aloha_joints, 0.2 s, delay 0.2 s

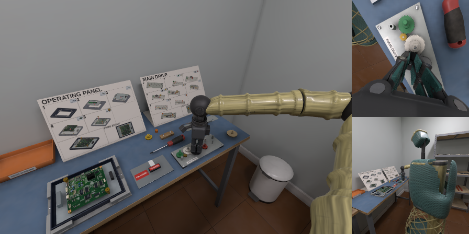R joints 111 64 65 123 94 80 -6, 603 -301 46, 0 0 -100, 89 -45 0, 14. Torso joints 590. Base. Head -20 35. Camera 133 -30 605, 77 -27 -58, -33 -94 0
[1.929, 1.123, 1.127, 2.154, 1.638, 1.391, -0.112, 0.13, 0.590, 0.000, 0.000, 0.000, -0.341, 0.619]

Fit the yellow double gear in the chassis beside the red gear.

[1.982, 1.059, 1.173, 2.106, 1.727, 1.445, -0.105, 0.52, 0.590, 0.000, 0.000, 0.000, -0.341, 0.619]
